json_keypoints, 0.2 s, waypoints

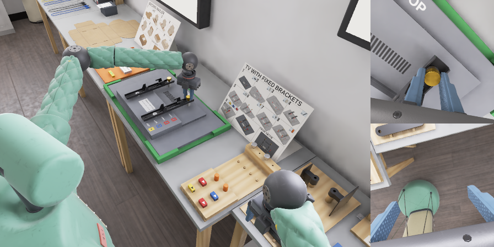R 519 -293 289, 0 0 -100, 0 -100 0, 110. L 804 509 92, 0 0 -100, 49 -87 0, 23. Camera 161 -462 1019, 39 61 -69, 84 -54 0
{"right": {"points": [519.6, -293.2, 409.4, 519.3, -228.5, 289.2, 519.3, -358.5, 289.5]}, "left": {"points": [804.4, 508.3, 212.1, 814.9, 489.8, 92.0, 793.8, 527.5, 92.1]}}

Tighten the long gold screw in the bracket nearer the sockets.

{"right": {"points": [519.0, -293.1, 409.5, 518.9, -228.3, 289.4, 518.9, -358.3, 289.6]}, "left": {"points": [804.1, 508.7, 212.1, 804.9, 491.8, 92.1, 803.4, 526.1, 92.2]}}
